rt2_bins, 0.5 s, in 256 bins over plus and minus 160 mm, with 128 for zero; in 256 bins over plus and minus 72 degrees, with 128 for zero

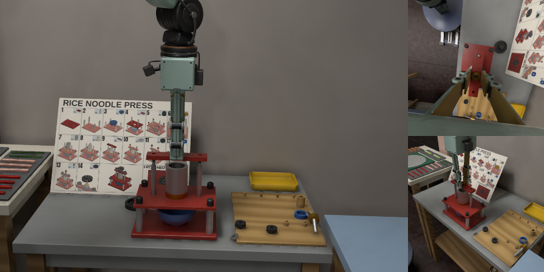R 655 201 983, 0 0 -100, 41 91 0, 31. Camera 194 -965 1406, 40 87 -30, 91 -41 3

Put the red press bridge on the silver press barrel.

0 128 128 113 128 128 128 225
